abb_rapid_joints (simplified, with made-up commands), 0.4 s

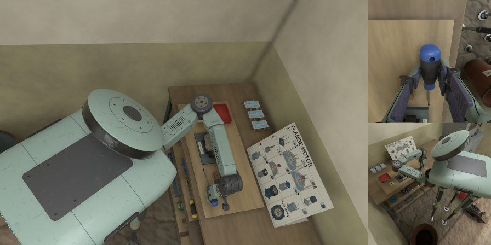R joints -8 105 82 128 73 94 0, 433 -290 65, 7 10 -99, -86 51 -1, 32. Torso joints 599. Base. Camera -134 -335 1341, 48 27 -83, 71 -67 19
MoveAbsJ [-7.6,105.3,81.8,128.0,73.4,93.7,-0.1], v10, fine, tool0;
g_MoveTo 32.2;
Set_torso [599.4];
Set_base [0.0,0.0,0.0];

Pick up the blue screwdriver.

MoveAbsJ [-20.6,98.8,72.8,129.2,70.9,90.1,9.8], v150, fine, tool0;
g_MoveTo 26.5;
